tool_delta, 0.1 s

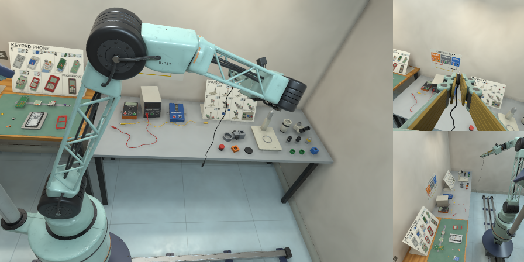R 244 493 885, -25 38 89, 96 -1 28, 11. Base. Camera 1940, 12 69 72, 98 -17 0

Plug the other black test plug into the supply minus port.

R500500500500500500489 B500500500
